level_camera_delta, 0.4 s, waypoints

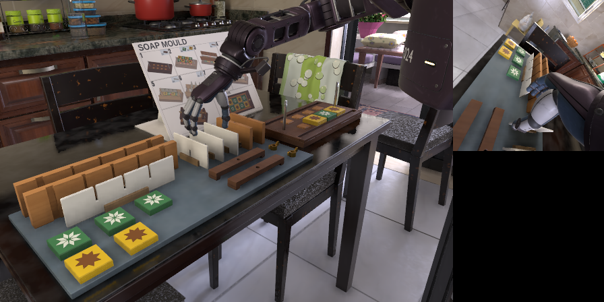R -39 273 717, -1 100 2, -87 0 -49, 62, tips 12 2 105, 18 77 105, 3 77 105, -11 77 102, -22 76 91. Base. Camera 1166, 0 42 91, 100 1 0

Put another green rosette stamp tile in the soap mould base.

R398559387498467498501t500500500i500500500m500501500r500500500l499502500 B500500500
